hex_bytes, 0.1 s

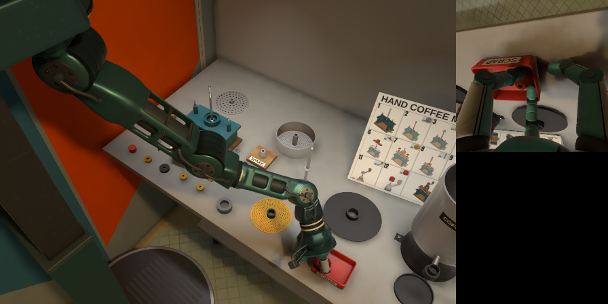R 234 1001 471, 21 98 -2, -25 7 97, 36, tips 0 -20 151, 31 18 150, -20 12 152. Base. Camera 1774, -2 75 66, 100 2 0

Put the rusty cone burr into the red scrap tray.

800800800800800800DB080070787280D8058196E089D89E800800800
